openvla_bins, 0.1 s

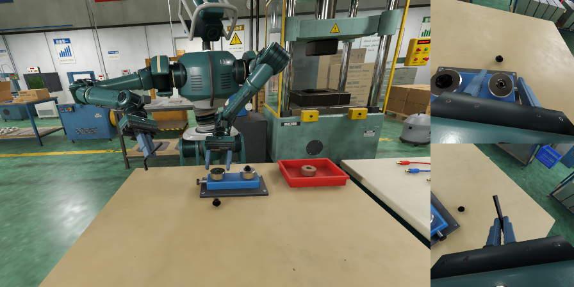R -190 28 616, 43 81 -40, -57 -9 -82, 7. L 9 83 770, -11 85 -52, -98 -2 19, 66. Base. Camera 434, -5 -94 -34

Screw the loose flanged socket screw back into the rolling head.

128 128 128 128 128 128 0 127 127 123 139 120 127 152 128 128 128
